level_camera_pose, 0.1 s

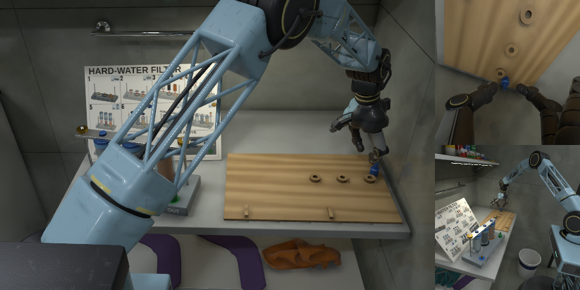R 399 680 911, 19 98 6, -31 0 95, 34, tips 0 -29 176, 30 125 157, 0 28 178, -30 125 157. Base. Camera 780, -2 58 82, 100 3 0
R600670478519598506469500595034t500500500i500500500m500500500r500500500 B500500500

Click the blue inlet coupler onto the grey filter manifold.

R607672480520598504478500598034m500500499r500499501
